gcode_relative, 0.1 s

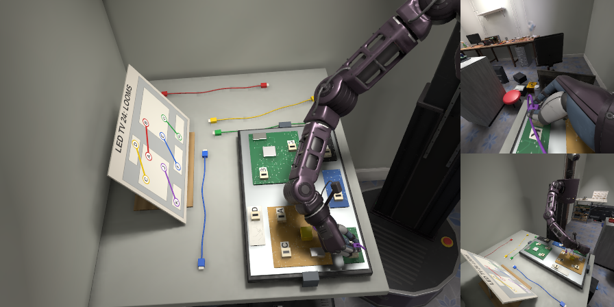R 502 -105 95, -42 63 -66, 85 53 -4, 0, tips 13 28 105, 14 48 106, 5 30 74, -8 34 50, -18 33 45. Base. Camera 1019 -71 1040, -50 -38 -78, -55 83 -6

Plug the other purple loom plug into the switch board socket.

G91 G1 X0.0 Y0.5 Z-1.0 A0.5 B-0.7 C-0.6 S0.0
M100 (middle) 0.0 -0.6 1.0
